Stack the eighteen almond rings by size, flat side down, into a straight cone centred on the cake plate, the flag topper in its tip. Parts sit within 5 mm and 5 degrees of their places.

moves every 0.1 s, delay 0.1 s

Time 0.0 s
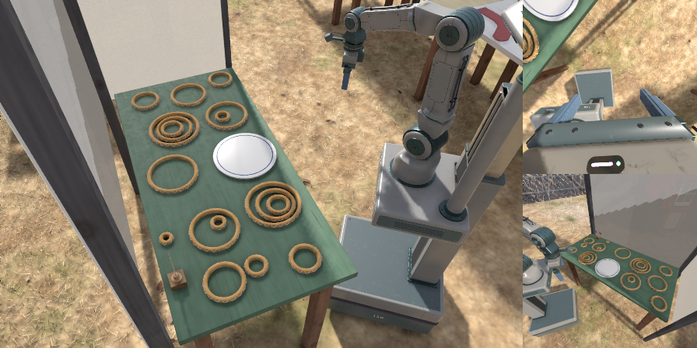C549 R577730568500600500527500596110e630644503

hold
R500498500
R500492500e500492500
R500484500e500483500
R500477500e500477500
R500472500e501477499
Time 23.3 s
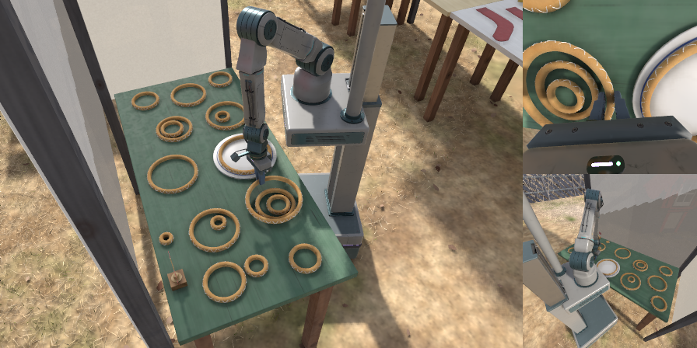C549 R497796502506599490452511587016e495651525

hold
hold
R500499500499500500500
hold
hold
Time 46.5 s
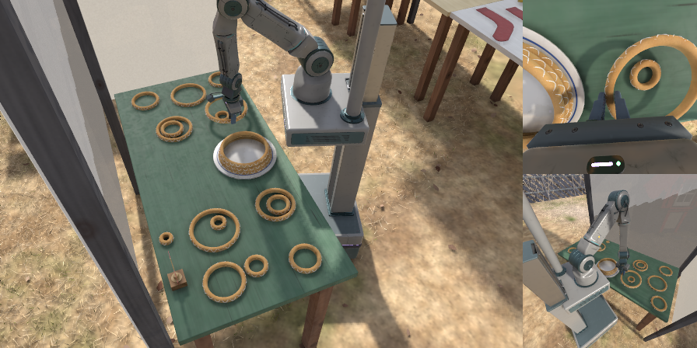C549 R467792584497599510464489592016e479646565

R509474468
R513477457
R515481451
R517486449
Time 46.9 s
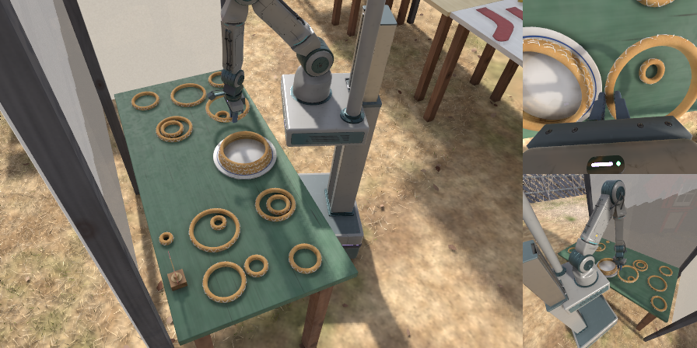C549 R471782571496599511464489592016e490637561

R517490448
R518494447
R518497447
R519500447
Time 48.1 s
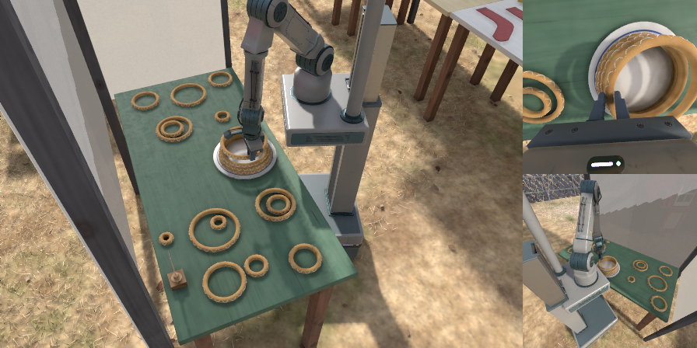C549 R488786522497599511464489592016e502642530

hold
hold
R501506500501500501500
R501512500502500501500
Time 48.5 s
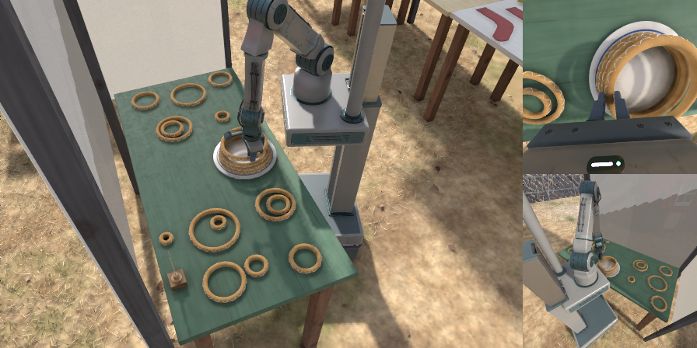C549 R488787522497599511464489592016e503643529

R500512500
R500507501
R500503501
R500501500500500500511
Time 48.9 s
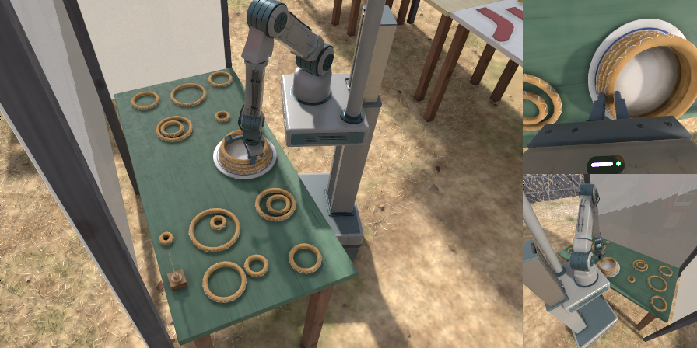C549 R488791522496599512464487592016e503646525

hold
hold
hold
hold
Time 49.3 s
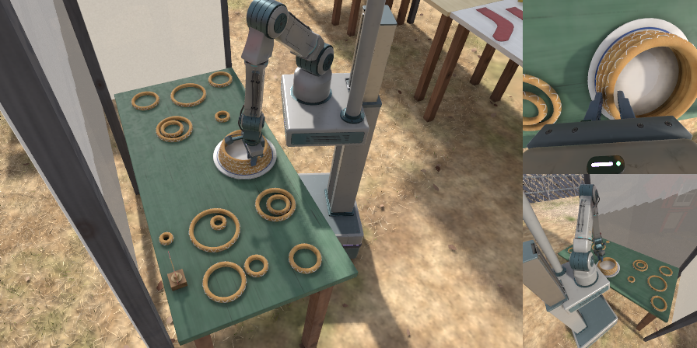C549 R488791522496599512464487592027e502646525

R499490499
R496480496499500500500e499484523
R488476484498500499500
R478479472497500499500
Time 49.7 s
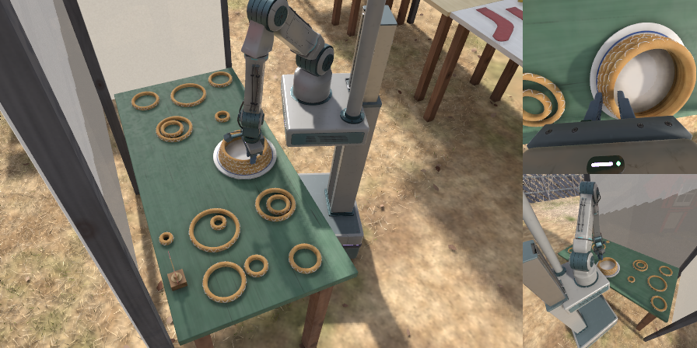C549 R486785520496599511463488592027e501642532

R470485461495500498500
R467490457494500498500
R465496455494500498500
R465500453494500498500
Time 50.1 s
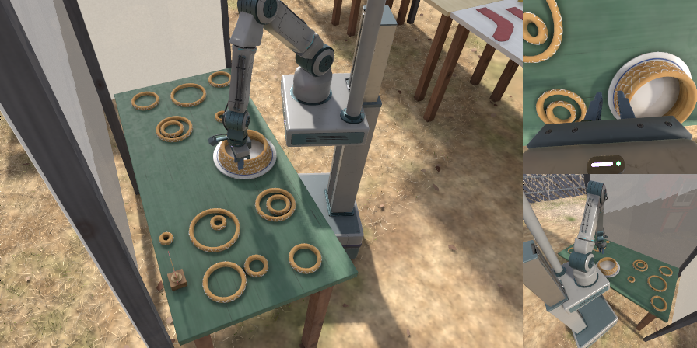C549 R473780503499600504463496593027e493644538

R466504453493500498500
R466508455493500498500
R466514456493499498500
R468520458494500498500
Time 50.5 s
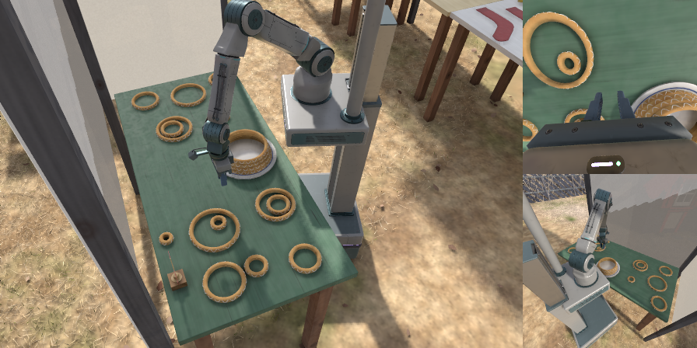C549 R460783484502600495463505593027e483656536

R472526464495500498500
R478529472496500499500
R486528481497500500500
R493523489
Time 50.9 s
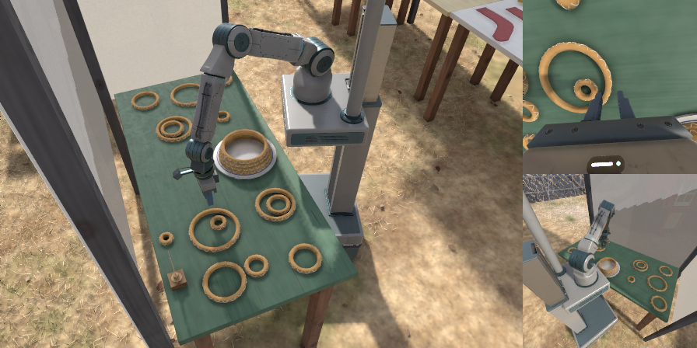C549 R450794472505599490463511592027e475671531

R497515496
R499508499
hold
R500501500
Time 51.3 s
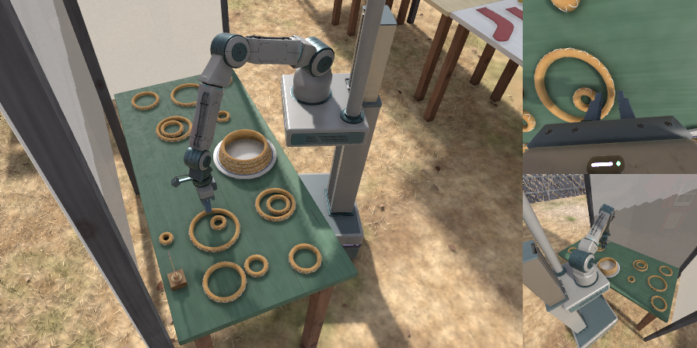C549 R449799471504599490463511592027e474675529

hold
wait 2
R501504500
R501509500
R501513500
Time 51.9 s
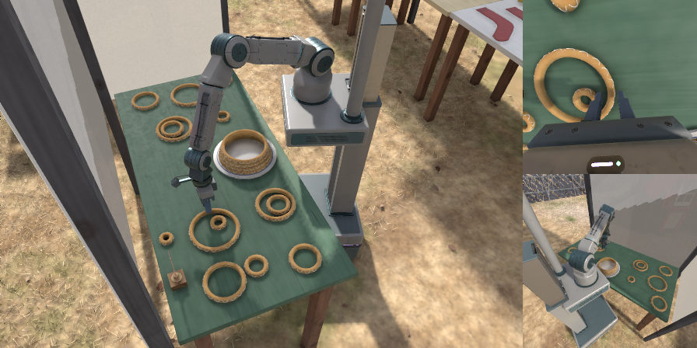C549 R449800471504599490463511592027e474676529

R500513500
R499510500
R499507500
hold
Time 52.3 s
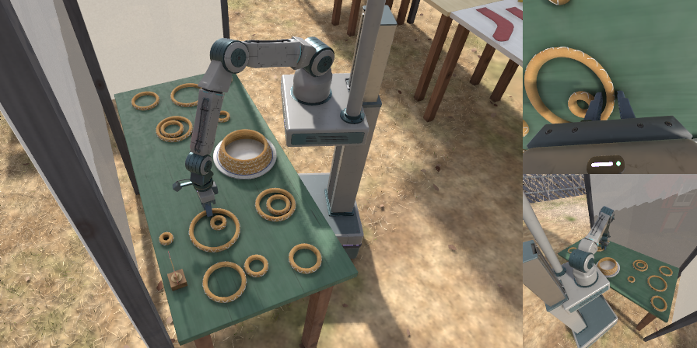C549 R449804471504599490463511592027e473679527

hold
R500502500
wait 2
R500501500
R500501500499500500496
hold
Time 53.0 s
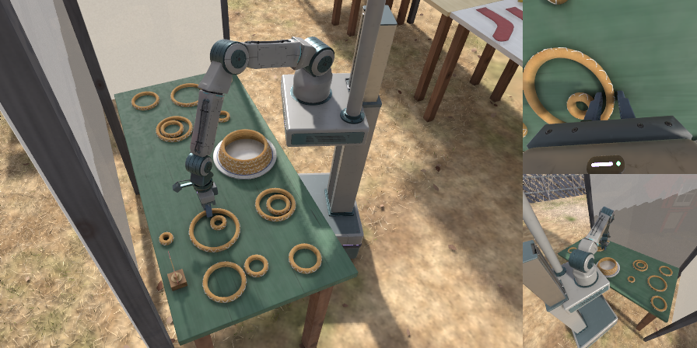C549 R449805471504599490463511592027e473679527

R500501500499500500496
hold
R500500500500500500496
hold
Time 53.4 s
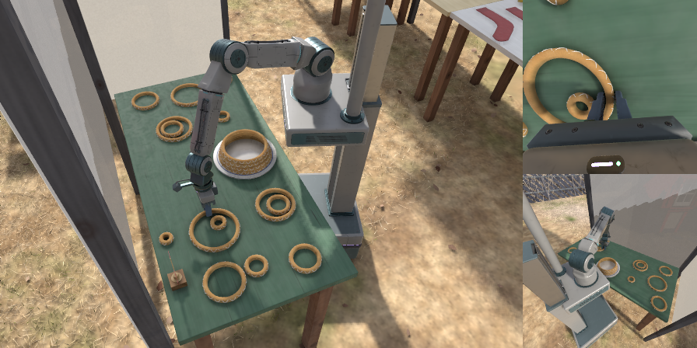C549 R449805471504599489463512592016e473679528

R500500500500500500496
hold
hold
R500495500
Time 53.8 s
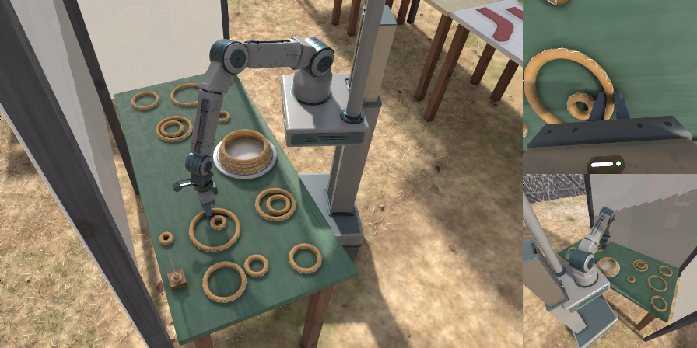C549 R449805471504599489463512592016e473679528

R500490500
R500483500
R501480501
R500480500e500488508
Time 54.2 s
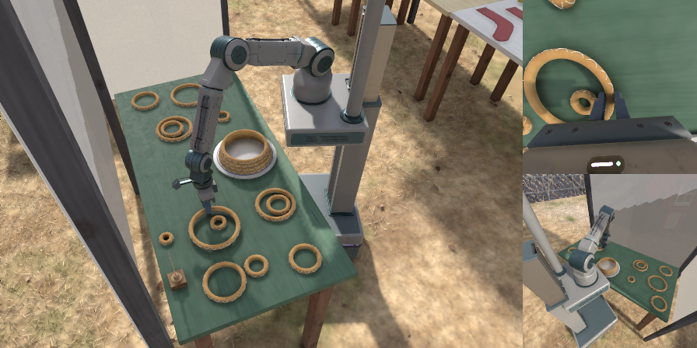C549 R449799471504599489463511592016e474675529

R500485500
R500492500
R500497500
hold
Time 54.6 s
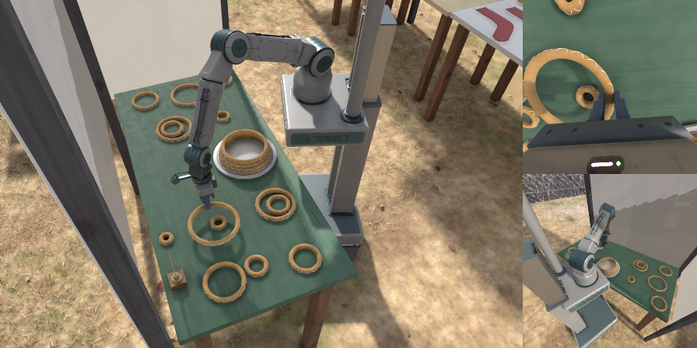C549 R449795471504599489463511592016e474672531

hold
hold
R502491506
R504483513
R507478525
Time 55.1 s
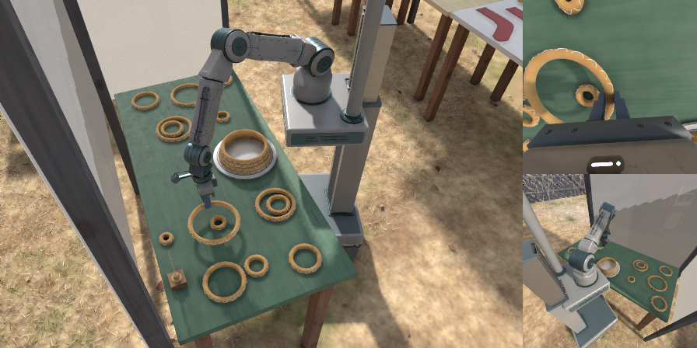C549 R450792473504599489463511592016e475669533

R510479536
R512481545
R513483550
R514486553
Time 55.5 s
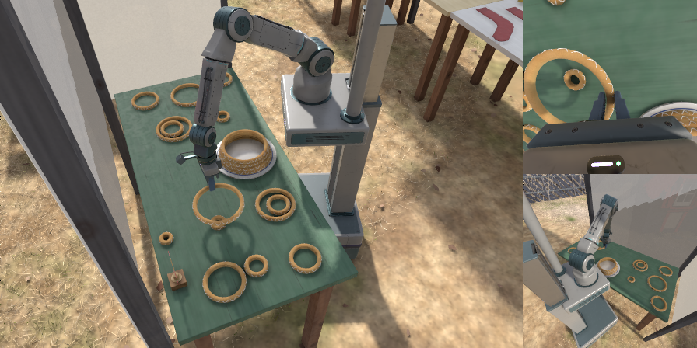C549 R455784490504599489463512592016e477656544

R514489553
R514491554
R514492554
R514493554
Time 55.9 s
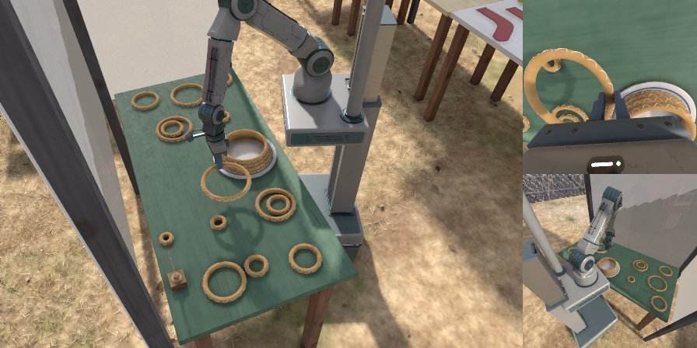C549 R460780511504599489463512592016e481646557

R514494554
R514495554
R514497555
R515499555
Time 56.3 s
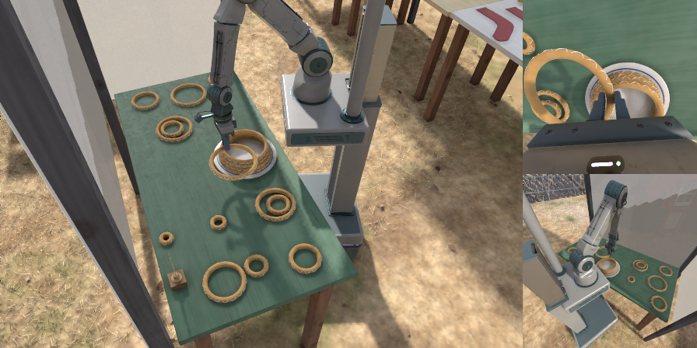C549 R466778533504599489463512592016e485640570

R514501554501500500500
R513504550
R511506544
R509508534
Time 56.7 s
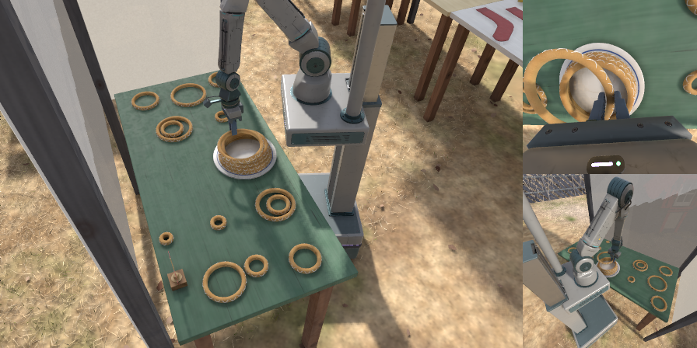C549 R472780554504599489463511592016e487637580

R507509524
R504508513
R501505506
hold
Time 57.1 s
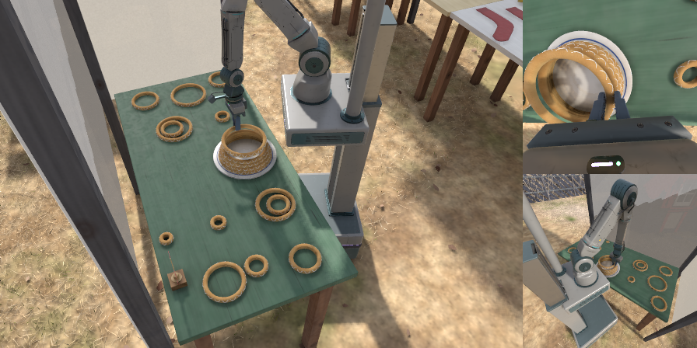C549 R473783560504599490463511592016e485639583

hold
hold
R500507500
R500513500
R500513500
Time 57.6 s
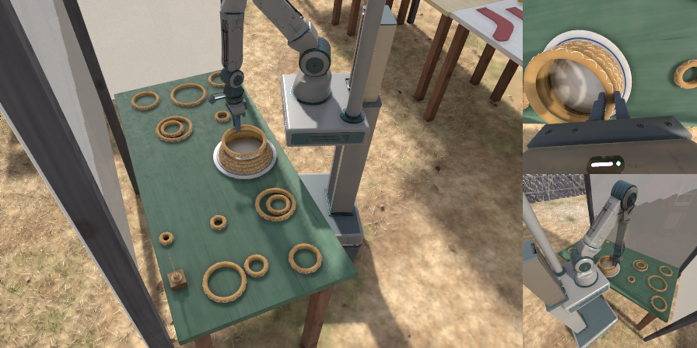C549 R474785561504599490463511592016e483641581

R500508500
hold
R500501500500500500511
hold
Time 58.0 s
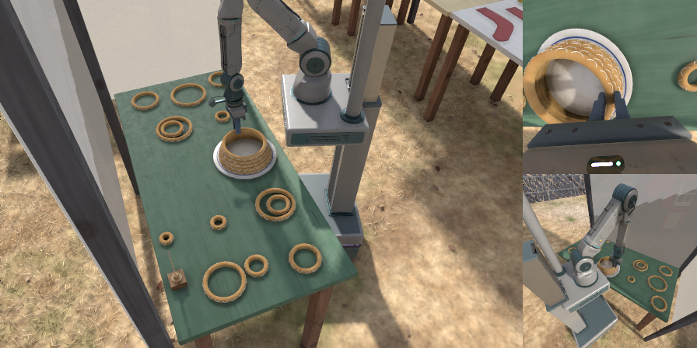C549 R473787561504599490463511592018e481643580

hold
hold
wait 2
R499490502
R495481507501500500500
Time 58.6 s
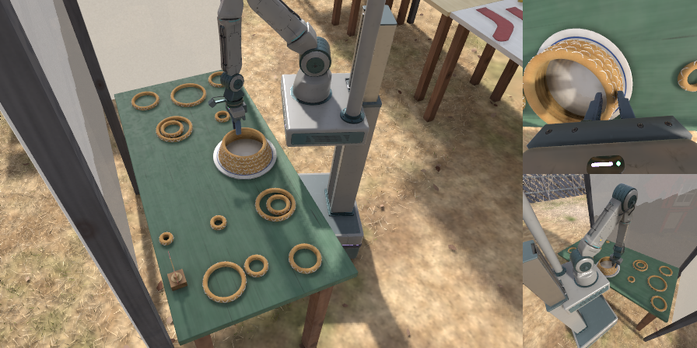C549 R473786561504599490463511592027e482642581

R484479519502500501500
R473486531502500501500e511496536
R464493541503500501500e504503539
R461497546504500501500
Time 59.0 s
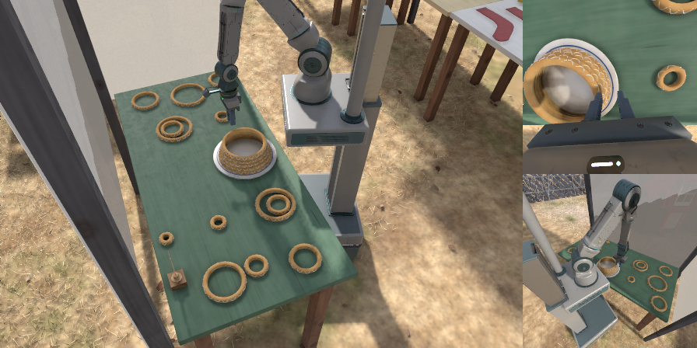C549 R464780572503600493463508593027e487639594

R460500547505500502500
R460502546505500502500
R460504547505500502500
R460506547505500502500
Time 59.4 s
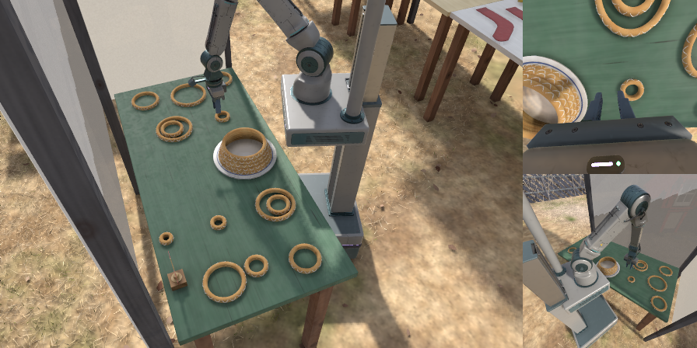C549 R448781591501600499463501593027e485643604

R461509547505500502500
R461511546505500502500
R461515545505500502500
R462518544505500503500
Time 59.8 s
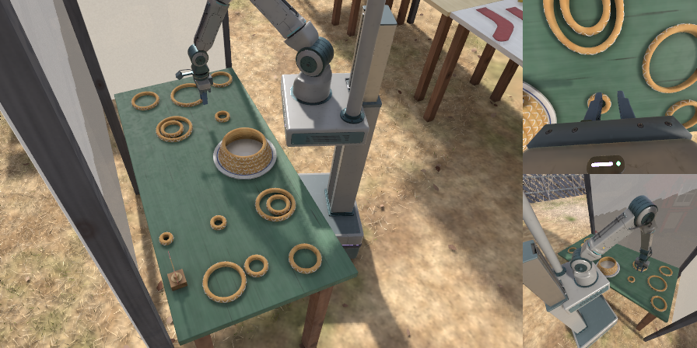C549 R432785609499600506463494593027e479652612

R466522539504500502500
R472523533504500502500
R480523523
R487521513e490522508
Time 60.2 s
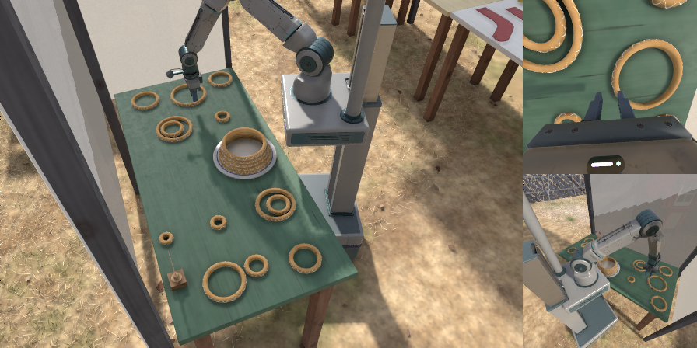C549 R420794623497599510463489592027e473664616

R494514506
R498508503
hold
hold
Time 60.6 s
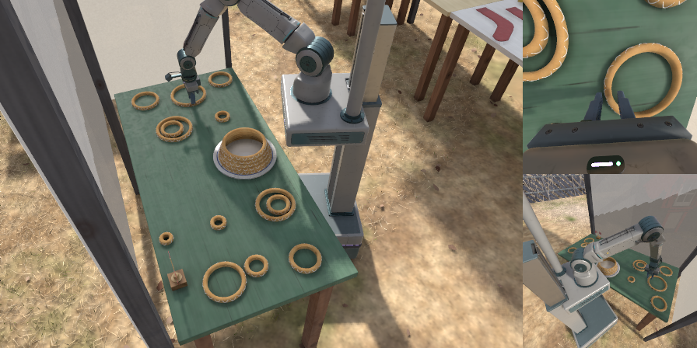C549 R418799625496599511463489592027e471668618

hold
R499505499
R499510499500501501500
R500514499
R500514500
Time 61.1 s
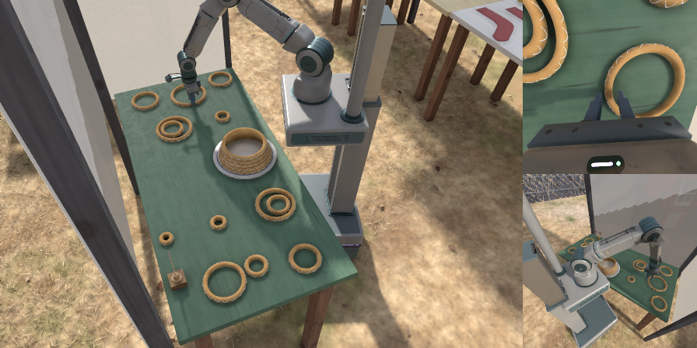C549 R418801625496599511464488593027e470670618

R500511500
R500507500
hold
hold
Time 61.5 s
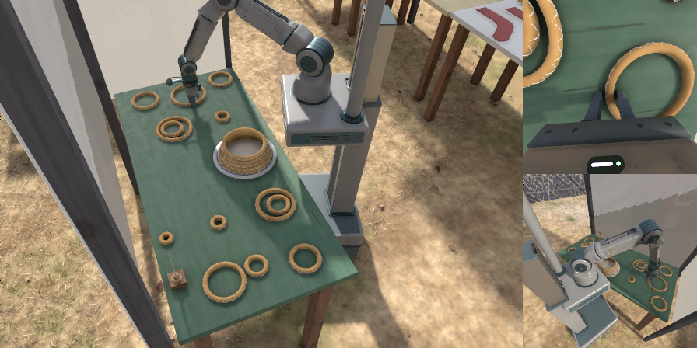C549 R418804625495599511464488593027e469672618

hold
R501501500
R500501500500500500497
hold
R500500501500500500497
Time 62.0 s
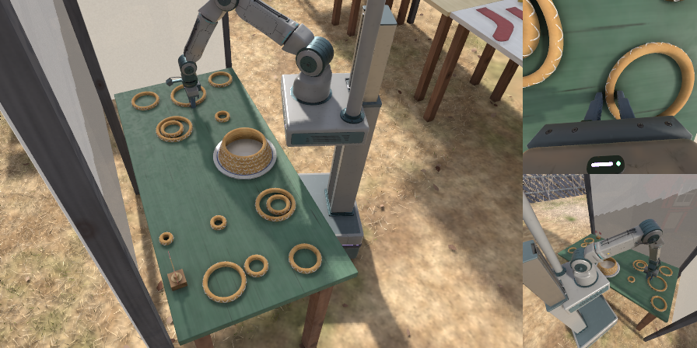C549 R418805625495599511464489593024e469673618

hold
R500500501500500500497
hold
R500500499500500500497
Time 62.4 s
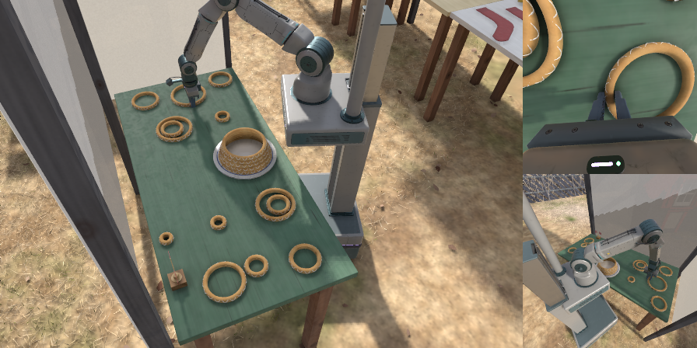C549 R418805625496599510464489593018e469673618

hold
R500500500500500500497
hold
R500499500500500500497
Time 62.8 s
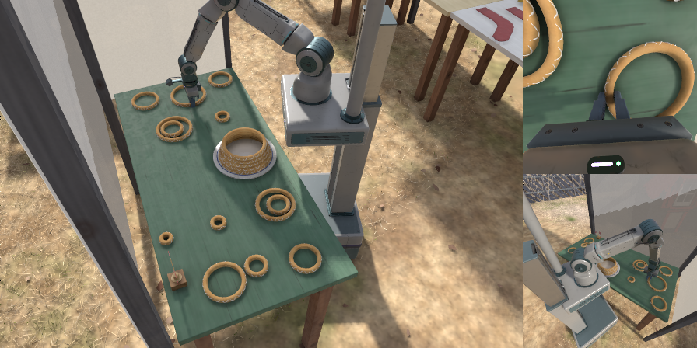C549 R418805625495599511464489593016e469672618

R500496500500500500497
R500491500500500500497
R501484500500500500497
R500479500500500500497
